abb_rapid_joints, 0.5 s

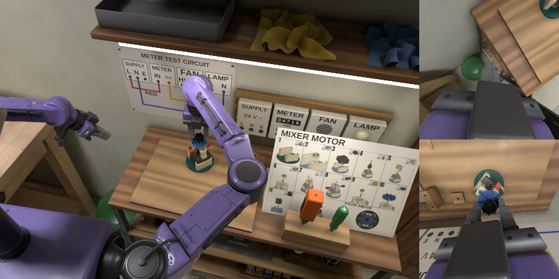R joints 97 44 89 80 -47 -117 -105, 584 -256 157, 0 0 -100, 0 100 0, 40. L joints 125 36 47 106 -63 -38 19, 559 83 127, 36 -40 -84, -75 -66 0, 0. Torso joints 745. Base. Camera -128 -403 947, 66 10 -74, 16 -99 0
T_ROB_R: MoveAbsJ [96.6,44.1,89.4,79.8,-47.2,-116.6,-105.1], vmax, fine, tool0;
T_ROB_R: g_MoveTo 40.2;
T_ROB_L: MoveAbsJ [125.1,36.3,46.9,106.4,-62.6,-37.7,18.9], vmax, fine, tool0;
T_ROB_L: g_MoveTo 0.0;
Set_torso [744.9];
Set_base [0.0,0.0,0.0];

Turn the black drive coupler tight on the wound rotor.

T_ROB_R: MoveAbsJ [93.7,44.3,93.8,79.9,-47.9,-119.5,-134.2], vmax, fine, tool0;
T_ROB_L: MoveAbsJ [125.2,36.3,47.1,106.3,-62.3,-37.9,18.8], vmax, fine, tool0;
Set_torso [743.5];
Set_base [0.0,0.1,0.0];
